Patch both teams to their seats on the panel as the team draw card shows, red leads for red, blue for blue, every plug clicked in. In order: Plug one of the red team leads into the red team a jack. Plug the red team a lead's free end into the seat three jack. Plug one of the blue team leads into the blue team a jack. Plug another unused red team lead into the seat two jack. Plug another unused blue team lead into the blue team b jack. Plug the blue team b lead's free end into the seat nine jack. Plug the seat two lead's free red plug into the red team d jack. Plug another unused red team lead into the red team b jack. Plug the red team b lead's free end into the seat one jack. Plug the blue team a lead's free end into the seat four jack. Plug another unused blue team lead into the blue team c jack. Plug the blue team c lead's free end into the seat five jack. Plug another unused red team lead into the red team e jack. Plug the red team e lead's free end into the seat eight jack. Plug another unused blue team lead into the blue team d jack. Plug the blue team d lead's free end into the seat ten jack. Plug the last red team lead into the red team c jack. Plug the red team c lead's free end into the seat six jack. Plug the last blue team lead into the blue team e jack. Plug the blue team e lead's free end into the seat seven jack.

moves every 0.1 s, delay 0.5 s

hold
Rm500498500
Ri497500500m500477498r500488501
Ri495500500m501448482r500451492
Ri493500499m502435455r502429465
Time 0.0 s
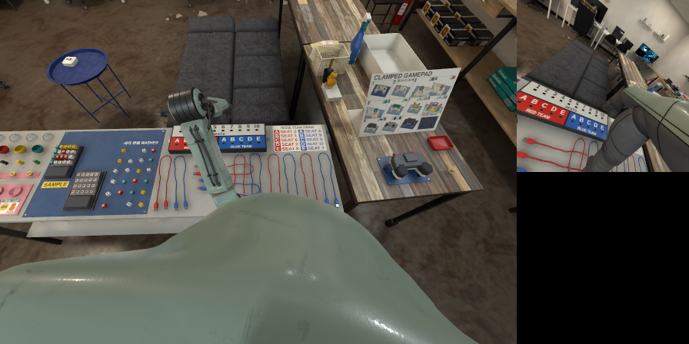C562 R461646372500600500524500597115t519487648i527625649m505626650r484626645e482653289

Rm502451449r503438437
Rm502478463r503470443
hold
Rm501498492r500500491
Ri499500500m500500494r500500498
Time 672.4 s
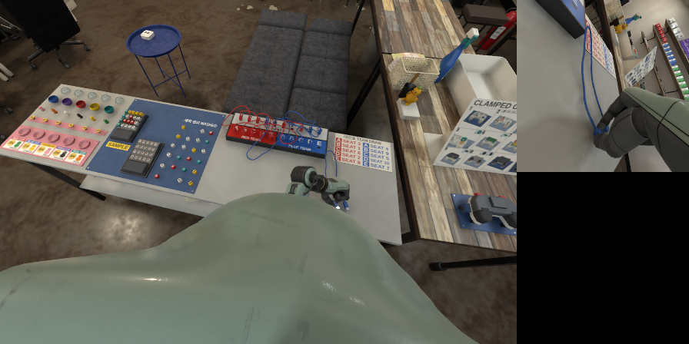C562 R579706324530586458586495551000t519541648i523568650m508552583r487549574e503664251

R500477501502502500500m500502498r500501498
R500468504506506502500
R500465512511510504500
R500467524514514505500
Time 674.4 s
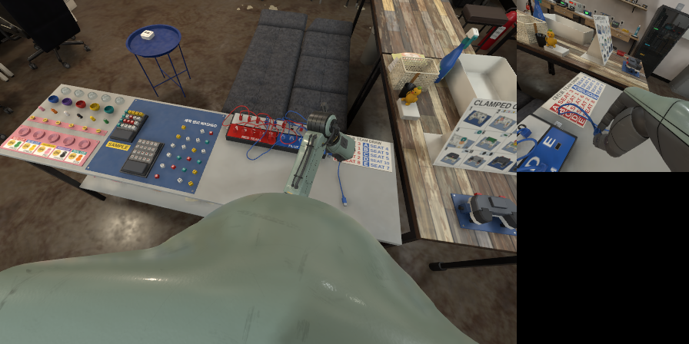C562 R575679370497595531596512473001t520541649i522568650m508554576r487552567e516656284

R500500500
hold
hold
hold
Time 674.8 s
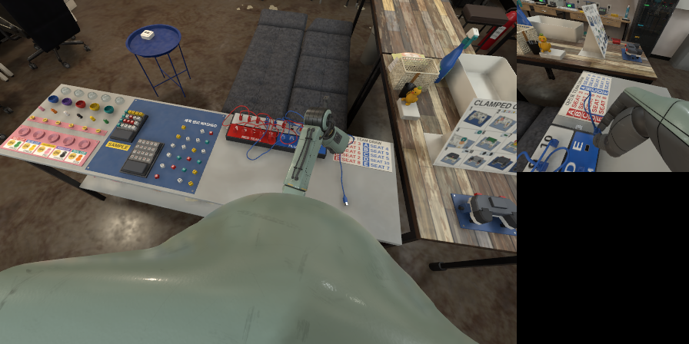C562 R574683382497589545590521463001t520541649i522568650m508554576r487552567e517654288

R498506505500496498500
R496512510500493497500t502519494i503481493
R496515511
R497516510
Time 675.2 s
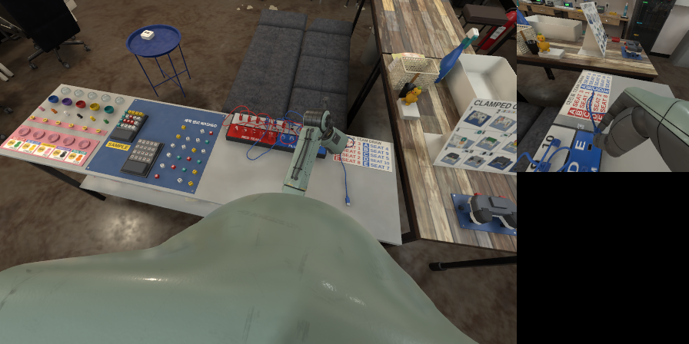C562 R574684383498589546590522462001t520541649i522568650m508554576r487552567e517654289

R498514507t503518494i503482493
R499511504
R499508502
R500505500
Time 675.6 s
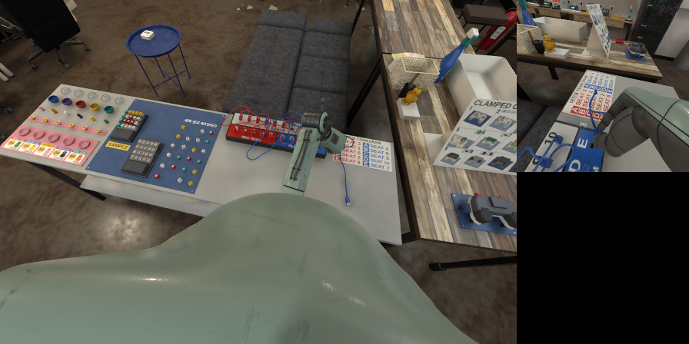C562 R573687386497589545593519467001t520541649i522568650m508554576r487552567e516654289

R501503501
R503502502
R504501502501500498500
R502500501502500496500
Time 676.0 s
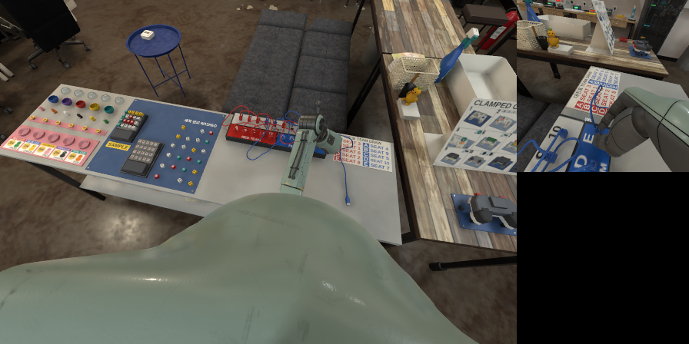C562 R572693389497589545592519467001t520541649i522568650m508554576r487552567e516653289

R498501499504501491500
R495502498507502486500
R493504496509504484500
R493505494511505486500
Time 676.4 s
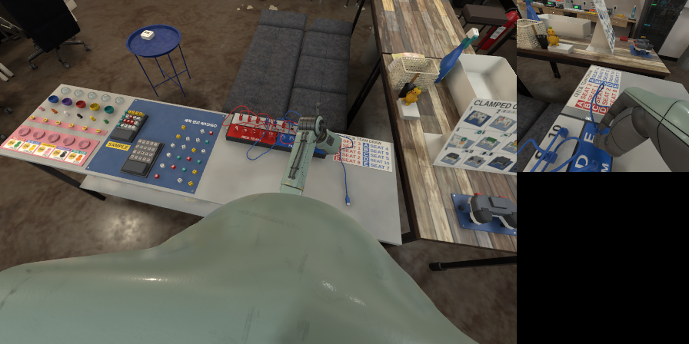C562 R573694389497589545592519467001t520541649i522568650m508554576r487552567e516653290

R494506494512504490500
R496507494511501494500
R498508494509494497500
R500509494507487499500t500517494
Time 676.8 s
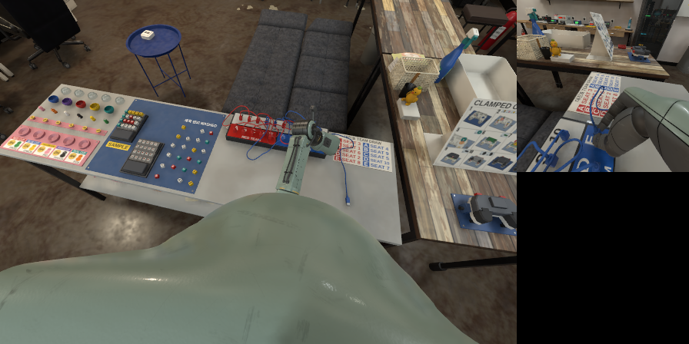C562 R573694390509586551594509467001t521541649i522568650m508554576r487552567e513656285

R502508496501485500500
R503505499496488501500
R500503500495495501500
R497503500496502501500
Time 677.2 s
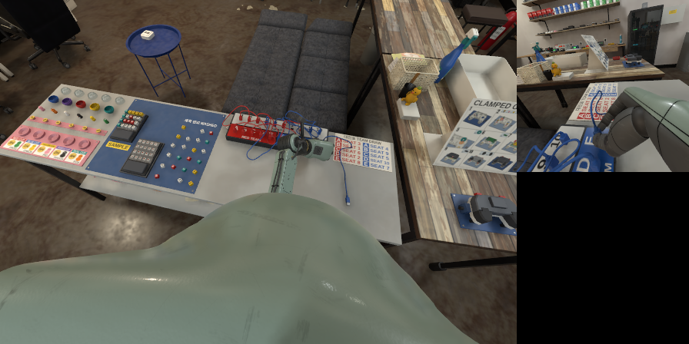C562 R571695388525573563593500463001t522541648i521569650m508554576r487552567e508659276

R495503501497505501500
R495504501499505501500
R496504500
hold
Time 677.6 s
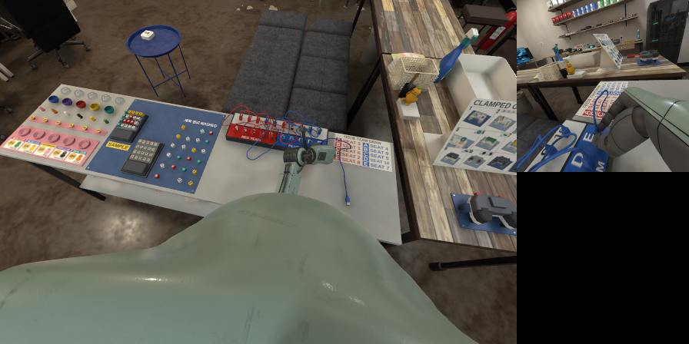C562 R571697387512571569598501481001t521541648i522568650m508554576r487552567e508662268

R498504500499500500500
hold
hold
R500505501503503500500t501521492i504478491
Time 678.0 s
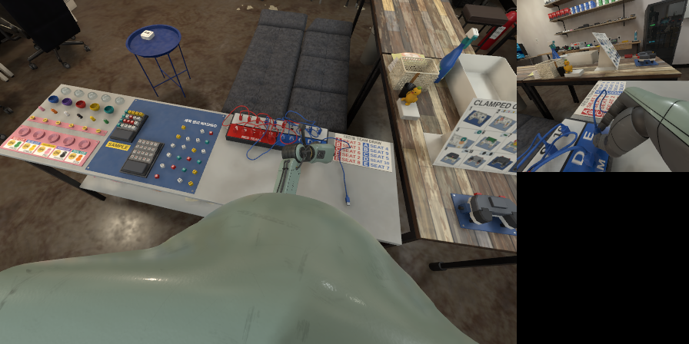C562 R570696387515573567597501476001t521541648i522568650m508554576r487552567e508661270

R501507501507505499500t502533486i506467484m500500501
R501508500506503497500t503536484i507465482
R500509499503501496500t503536484i507464482
R501509501499501500500
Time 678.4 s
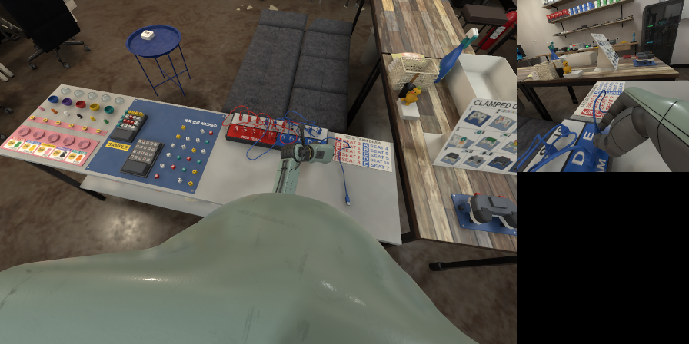C562 R570696387516573566597500476001t520541648i522569650m508554576r487552567e507661270

R503508502496501504500m500500499
R502507502496500503500
hold
hold
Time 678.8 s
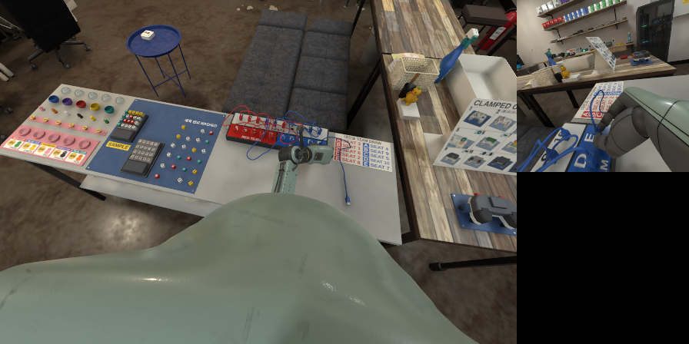C562 R571697387521567571596500471000t520541648i522568650m508554576r487552567e507661270

R501504501t502528489i505472487
R501503501t501510497i502490497
R501502500t500499500i500501500
R501500500
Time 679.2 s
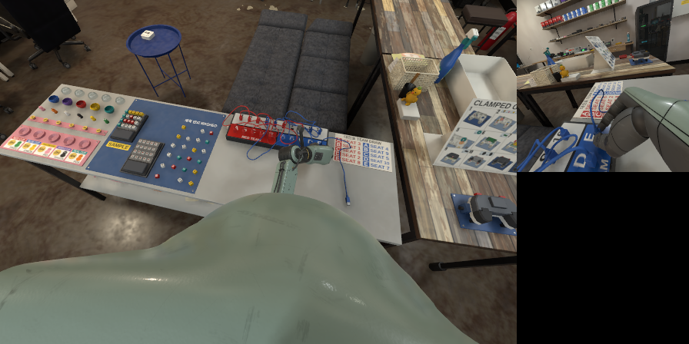C562 R571698387521569570596501471000t520541648i522568650m508554576r487552567e507661271

R501498500i499501500
R500496500t500500499
R499491497t500498500i499503500
R498485493t500494500i499508499m500498503r500499503
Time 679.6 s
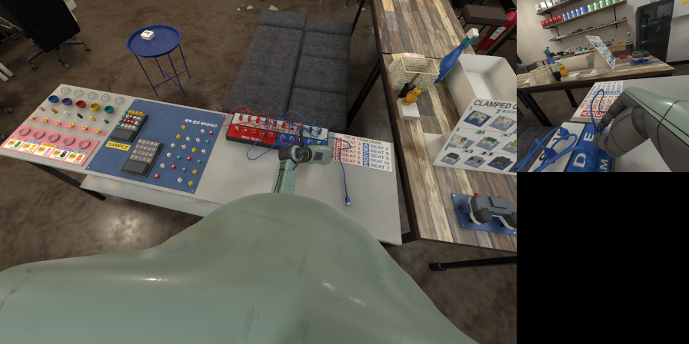C562 R571698387521569569596501471002t520541648i522568651m508554576r487552567e507661270

R497479487i499509499m500499505r500499506
R495473483t500497500i500506499m500499510r500499506
R494467478t500501500i500501500r500499507
R494462474499500501500m500500504r500499506
